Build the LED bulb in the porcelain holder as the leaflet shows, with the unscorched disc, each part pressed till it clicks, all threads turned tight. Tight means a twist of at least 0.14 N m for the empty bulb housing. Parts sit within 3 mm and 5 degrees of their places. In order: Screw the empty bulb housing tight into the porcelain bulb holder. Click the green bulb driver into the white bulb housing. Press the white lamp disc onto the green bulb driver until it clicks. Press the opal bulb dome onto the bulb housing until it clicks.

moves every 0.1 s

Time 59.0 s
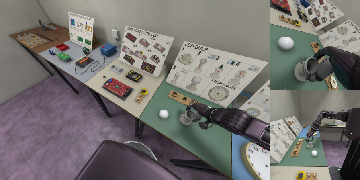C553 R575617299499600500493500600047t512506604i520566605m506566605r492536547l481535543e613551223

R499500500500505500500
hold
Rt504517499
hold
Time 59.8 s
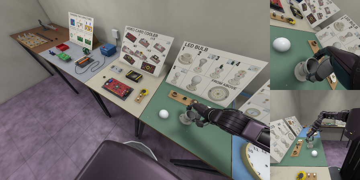C553 R575617299499600500507500600047t511506604i520566605m506566605r492536547l481535543e613553224

R499500500500513499500t506518499
R499499500500508499500
R499500499500506500500
hold
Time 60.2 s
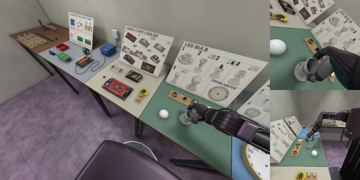C553 R575617299499600500520500598047t510506605i520566605m506566605r492536547l481535543e613554226

hold
Rt508518498
hold
hold
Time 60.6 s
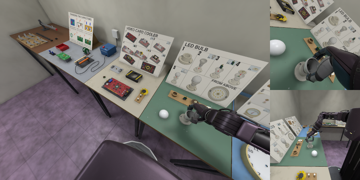C553 R575617299499600500521500598047t511506604i520566605m506567605r492536547l481535543e612555226

R498499500t504509500i499495499m499495499
Rt499500500i500499500m500499500
Rt499498500i500502500m500502500
Rt500496500i500504500m500504500
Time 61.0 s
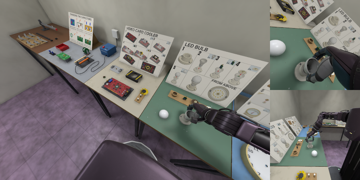C553 R575617299499600500521500598051t510504604i520568605m506568606r492536547l481535543e612554226

Rt501490500i500514500m500513500r500500501l500500501
Rt502490500i500514500m500514500r500497503l501498504
Rt502496500i500509500m500509500r500499505l500499503
Rt502501500m500502499r500499503l501498504
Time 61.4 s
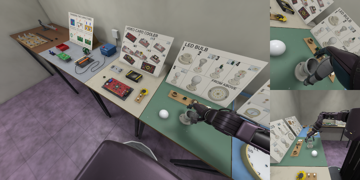C553 R575617299499600500522500598073t512496605i520581606m506581606r492534551l482534546e613555226

Rr500500502l500500503
R499499500r500500502
R499493500500501500500l500500501
R500484499499502500500r500500502l500500501e500488500
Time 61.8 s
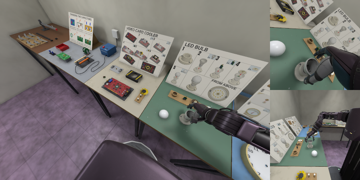C553 R575616299499600500522500597071t513498605i520581606m506580605r492534553l482534549e612554226

R507479501499506499500r500500502
R520481506500511499500
R532487512500515499500l501499501
R539494516500517500500r500500501
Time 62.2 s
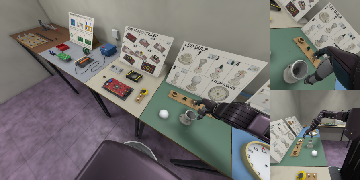C553 R584609302500600500537500593071t513498605i520581606m506580605r492534555l482533550e613550225

R538498516500516500500
R534500514500514499500
R525499510500510499500
R516499507500507499500
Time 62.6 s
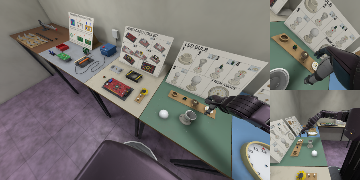C553 R597609307500600500552500585071t513498605i520581606m506580605r492534555l482533550e612550227

R508499503
R503500501e499497502
hold
R499499500500500500500
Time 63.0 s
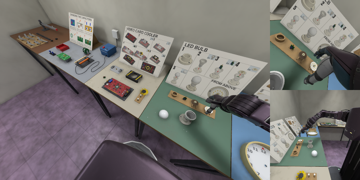C553 R599610308500600500554500584071t513498605i520581606m506580605r492534555l482533550e612549227

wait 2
R499500500
Ri498501500m499495500
Rt500497500i496504500m498478494
Rt500494499i494506499m499461475
Rt500493499i494506498m500464462
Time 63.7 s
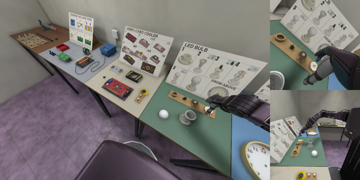C553 R599610308500600500554500584064t513495604i517586605m504557597r492534555l482533550e612549227

Rt500495499
Rm501494484
Rm501498494
Rm500499495
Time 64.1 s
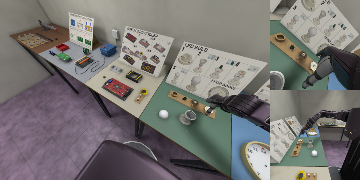C553 R599610308500600500554500584060t512490603i513588604m505537566r492534555l482533550e612549227

R498499501t500505501i500495501
R495501506500502500500t500511501i500488501m500500498
R491503513500503500500t500515501i500488501
R487506522500505500500t500512500i500492499
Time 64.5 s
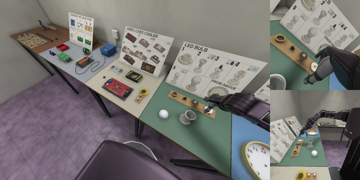C553 R597611310500600500556501583044t513500605i513576606m505536562r492534555l482533550e612550231

R484507528500506500500t500511500i500492499
R482508530500507499500t500512500i500490500
R482507530500507499500t500512500i500488500
R482507530501506500500t500510500i500488500e485503537
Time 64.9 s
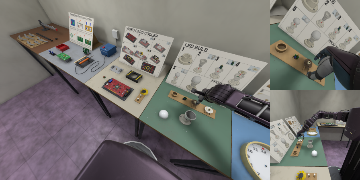C553 R591614321500600499563501578024t513514605i513565606m505536562r492534555l482533550e608553245

R483507529501506500500t500508500i500488500e484505534
R485505525500505500500t500509500i500495500e485504529
R488504519500505500500t500503500i500494500e487499523
R492503512t500504500i500497500e491496515
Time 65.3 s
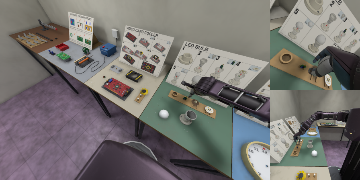C553 R586615331500600499569501573010t513523605i513555606m505536562r492534555l482533550e602552257

R495501506t500502499i500495499e494492510
Rt500509497i501490497m500500498r500500498l500500499e498496503
Rt500502500i499500500m500501500r499500500l500501500
R499498500i500503501m500500501l500500501
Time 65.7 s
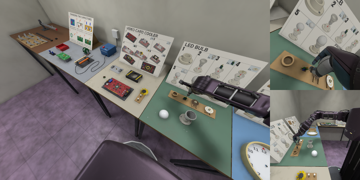C553 R585616333500600500569500572001t513529603i514548604m505536561r492534555l482533549e601551259

Rm500500501r500500501l500500501
hold
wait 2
R499500500
R499501500
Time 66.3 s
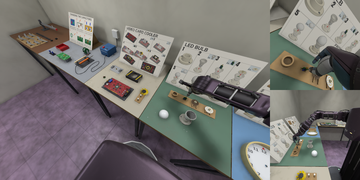C553 R585616333500600500569500572006t513526605i513552605m505537562r492534555l482533550e601551259

R499505500
R499510500
R499517500500500499500
R499520500
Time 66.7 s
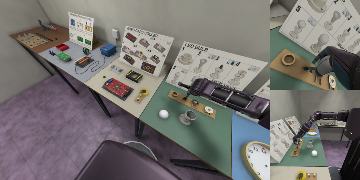C553 R585621333500600500569500572006t513526605i513553605m505537562r492534555l482533550e600554260

R499520500
R499517500
R499512500
R499507500
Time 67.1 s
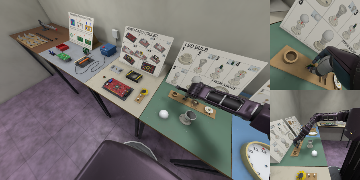C553 R585627333500600500569500572006t513526605i513553605m505537562r492534555l482533550e599558260

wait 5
R499499499
hold
hold
hold
Rt500506500i500495500
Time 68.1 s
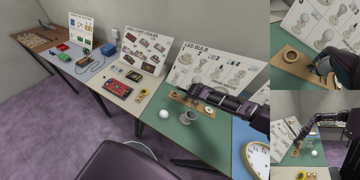C553 R585628333500600500569500572005t513526605i513552606m505537562r492534555l482533550e599559260

hold
Rt500506500i500494500
Rt500505500i501494500
Rt500505500i501494500
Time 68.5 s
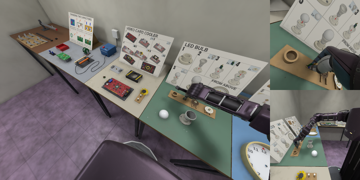C553 R585628333500600500569500572000t513533605i514546606m505536562r492534555l482533550e599559260

Rt500507498i501492498l500500499
Rt502517493i503483493m500500498r500500498l500500498
Rt503526487i505475487m500500497
Rt504526486i506474485r500500497l501500498
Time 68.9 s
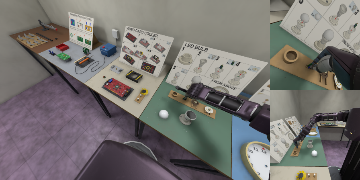C553 R585628333500600500569500572000t512535604i514544606m505537560r492534554l482533549e599559260

Rt504527486i506474485m500500497l501501498
Ri505475486r500500498
Rm500500497r500500498l500500498
Rr500500498l500500498
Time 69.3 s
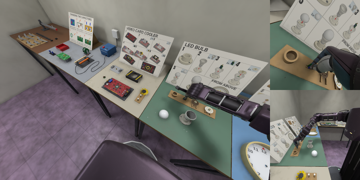C553 R585628333500600500569500572000t512535605i514543605m505537557r492534551l482533546e599559260

R498498500
R498490500m500500498r500500498l500500498
R498479500e503484498
R499465499
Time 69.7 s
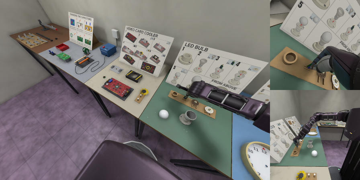C553 R585622333500600500569500572000t512535605i514543605m505537555r492533549l482533544e600556260

R499457498m500501498r500501498l500501499
R497456491e506466490
R494462482e505458488
R491475469500500500500e506465484
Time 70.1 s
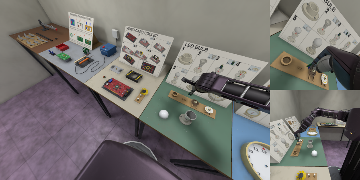C553 R584607328501600500569499572000t512535605i514543605m505538553r492534548l482534543e602543257

R488488460t505528486m500500499r499501499l500501499e508473479
R487497455e508482479
R487500454e508487479
R486502454e506488481
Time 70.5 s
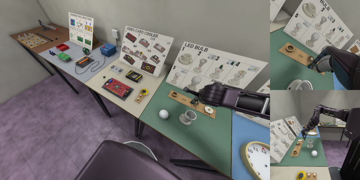C553 R579606311500600501569499572000t512535605i514543605m505538552r491535547l482535543e605536249

R487504456e505490483
R490510466e504499489
R493515479e504508495
R496515490e503510499
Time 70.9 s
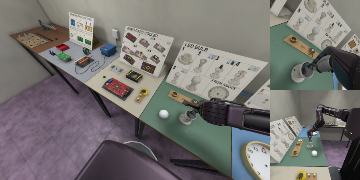C553 R576609299500600501569499572000t512535605i514543605m505538552r491535547l482535543e607534244

R498510496e501506501
hold
R499501500
hold
hold
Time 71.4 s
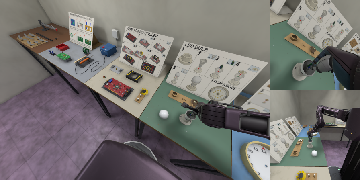C553 R576612299500600500569500572000t512535605i514543605m505538552r491535547l482535543e607536244

hold
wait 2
R499501500501500502500t506527486i505476487r500501500
R500503500503500505500
R501505499505500507500
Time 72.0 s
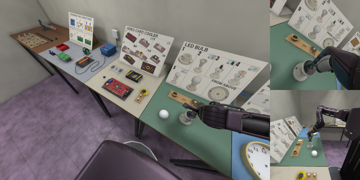C553 R576612299496600502569501572000t512535605i514543605m505538552r491536547l482535543e608537243

R501506499505500506500
R501506499504500505500
R500506499502500503500
R500506500501500502500
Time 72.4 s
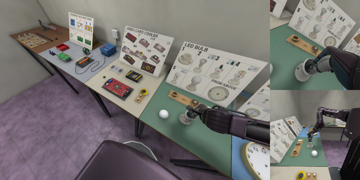C553 R576615299490599507569502572000t512535605i514543605m505538552r491536547l482535543e610541238

R499505500
R499505500
hold
R499502500
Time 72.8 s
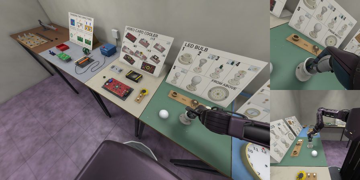C553 R576617299489599507569502572000t512535605i514543605m505538552r491536547l482535543e610542238

R499501500
R500501499
R499501499499500498500t506528485
R498502500498500496500
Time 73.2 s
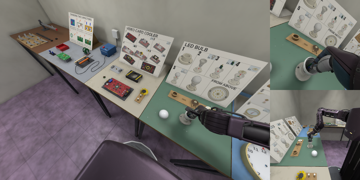C553 R576617298491599506569502572000t512535605i514543605m505538552r491536547l482535543e610543238

R496504502496500494500
R496505503495500493500
R496506502495500494500e492497520
R498506501497500496500
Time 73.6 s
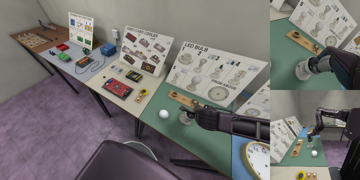C553 R576619299499600500569500572000t512535605i514543605m505538552r491536547l482535543e607542245

R499505500
R499499500500500500500
hold
R499499501
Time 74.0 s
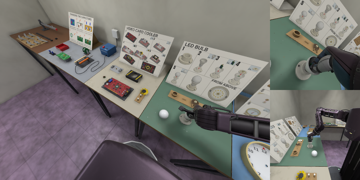C553 R576619299499600500569500572000t512535605i514543605m505538552r491536547l482535543e607542246

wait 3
Rt506524488i504479489
Rt502510496i501491496
Rt500499500i500501500
Rt500497500i500503500
Rt500496500i499505500
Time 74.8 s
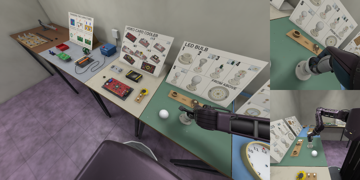C553 R576619299499600500569500572000t512532605i514545605m505538552r491536547l482535543e607542246

hold
R499500500t500498500
Rm500500502r500500501l500500501
Ri500502500
hold
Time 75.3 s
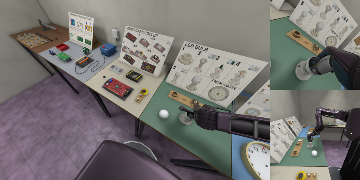C553 R576619299499600500569500572000t512530605i514548605m505538554r491536548l481535543e607542246

R499499500r500499501
R499498500
R499495500i499503501m500499501l500499501
R501486501
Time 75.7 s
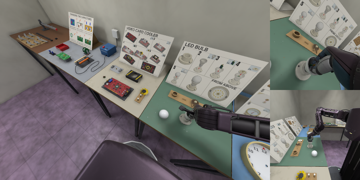C553 R576618299499600500569500572001t512530605i513550605m505537555r491535548l481535544e607541246

R503477502r500500501
R518476506i500499500m500500502r500500502l501500501
R536481513m500500504r500499502e505485477
R551491518m500500504r500498503l501499504e507496475
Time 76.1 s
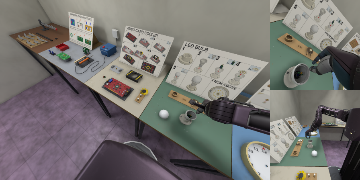C553 R585610303499600500569500572001t512529605i513550606m506536558r492534550l482534545e608536240

R554500519t501500500m500500504r500498503e508509478
R553511518500500499500e508523484
R552520518m500500502r500500502e505524493
R546523516m500500502l500500501e502520501
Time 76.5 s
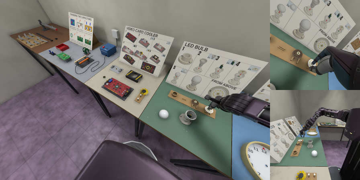C553 R607615310499600500569501572001t513529605i513549606m506536561r492533554l482533548e611541234

R537520513
R525514509r500501501l500500501
R516509506
R508504503r500501501
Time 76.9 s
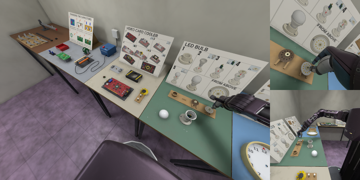C553 R616620313500600500569500572001t513529605i513549606m506536562r492534555l482533550e611546236

Rl500499501
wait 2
Ri500501500
Rt499493501i499509502
Rt500480502i499523502
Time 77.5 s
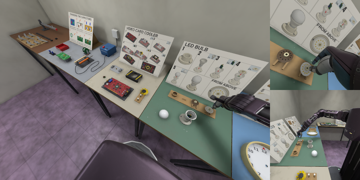C553 R617621313500600500569500572003t513528605i513551606m506536562r492534555l482532550e611546236

Rt500467500i500533499
Rt500467497i500530496
Rt500478496
Ri500508498
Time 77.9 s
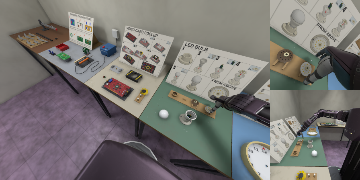C553 R617621313500600500569500572055t512494604i512586604m506537562r492534555l482532550e611546236

hold
hold
hold
R499502500t500506500i500493501
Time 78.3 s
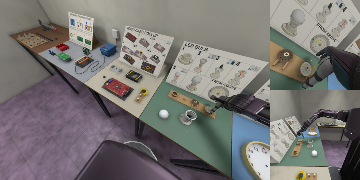C553 R617621313500600500569500572060t512490603i512588604m506537562r492534555l482532550e611546236

R499504499t500512497i500489496
R499507499t500516490i500488493
R499509499t500514488i500488487
R499510499t501511490i501489490
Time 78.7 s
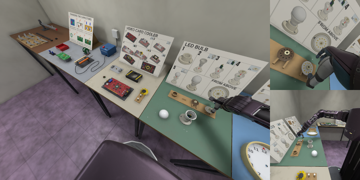C553 R617624313500600500569500572033t513508594i513571595m506537562r492534555l482532550e611548236

R499510500t501511495i501490494
R499510500t501510498i501490498
R499510500t500505500i500495500
R499508500t500502500i500495500
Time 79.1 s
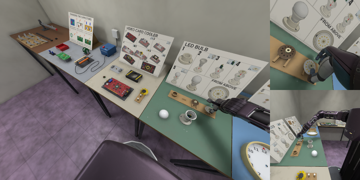C553 R617628313500600500569500572018t514518591i514561591m506537562r492534555l482532550e610550237

R499508500i500497500
R499507499
R499506499t500503500
R499505500t500503499i500496499l501500499
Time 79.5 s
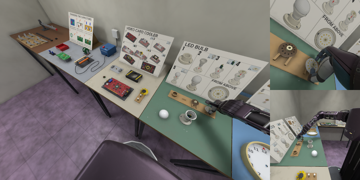C553 R617631313500600500569500572015t514519591i514558591m506537562r492534555l482532550e610552238

R499504500t501502500i500499500l501500500
R499504500t501505498i501495498m500500499r500500499l500500499
R499503500t501500500i500502500m499500500r500500501l500501500
R499503500
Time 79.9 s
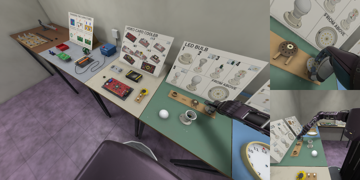C553 R617632313500600500569500572011t515522590i515556590m505536562r492534555l482533550e610553238

R499502500t500498501m500500501r500500501
hold
Rl500499500
Ri500500501
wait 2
Rt500505500i500495500
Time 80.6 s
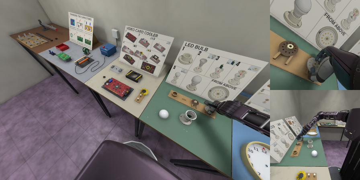C553 R617633313500600500569500572013t514521591i515557591m505536563r492534556l482532550e610554238

hold
hold
Rt500501500i501496501
Rt500497500i501496501
